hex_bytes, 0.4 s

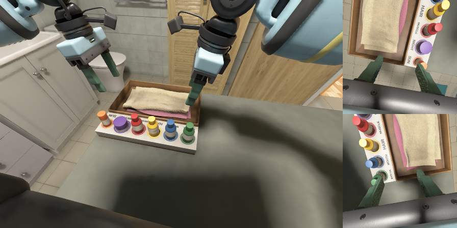R 56 224 279, -21 98 4, 19 0 98, 70. L -188 223 331, 20 98 -5, -20 0 -98, 70. Base. Head 11 49. Camera 375, 0 75 66, 100 0 0

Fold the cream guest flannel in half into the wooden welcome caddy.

7A373769A8008008005CB79C8D369F8008008005C1800800800800800
